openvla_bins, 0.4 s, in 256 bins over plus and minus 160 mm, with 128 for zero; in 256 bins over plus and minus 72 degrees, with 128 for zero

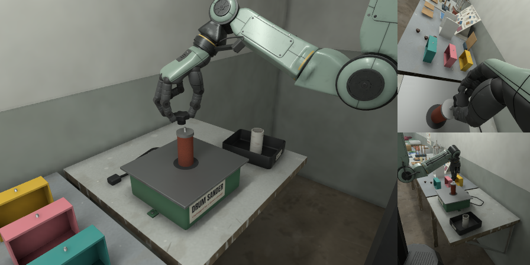R -45 -50 686, 0 90 44, -95 14 -29, 33, tips 20 30 148, 30 82 150, 8 83 149, -13 51 68. Base. Camera 404, 0 -90 -43

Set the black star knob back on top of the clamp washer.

133 131 130 128 128 128 40 128 128 128 128 128 128 128 128 128 128 128 128 128 128 128
